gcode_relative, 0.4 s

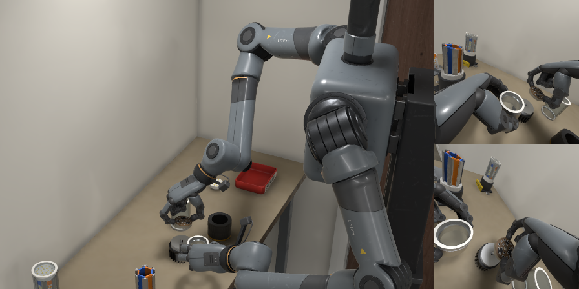R 449 -16 106, -1 2 -100, 92 39 -1, 25, tips 17 19 108, 26 74 109, 6 45 63, -13 42 57. L 379 72 93, 36 -74 -56, -90 -44 0, 49, tips 17 -13 124, 26 -79 124, 6 -78 125, -14 -42 57. Camera 0 1388 1198, 22 -84 -50, -96 -26 3

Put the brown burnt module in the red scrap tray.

T1 G91 G1 X-18.7 Y-63.3 Z9.0 A-0.3 B0.1 C-15.3 S9.4
T2 G91 G1 X0.0 Y0.0 Z0.0 A0.0 B0.0 C0.0 S34.2
